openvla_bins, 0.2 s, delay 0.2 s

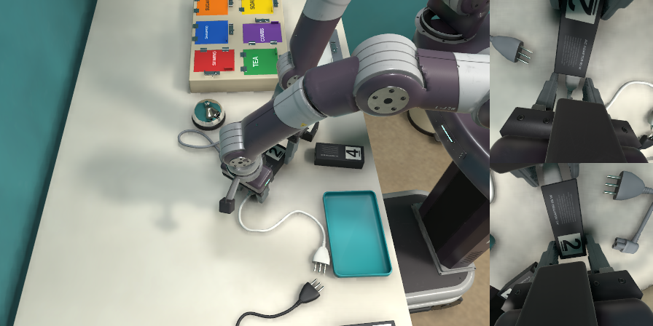R 76 -28 998, -9 66 75, -82 -47 32, 51. L 17 59 952, 12 41 91, 82 47 -32, 46. Camera 1644, -1 -55 -83

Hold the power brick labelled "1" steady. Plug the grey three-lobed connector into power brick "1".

128 127 128 128 128 128 172 128 125 123 128 128 128 124
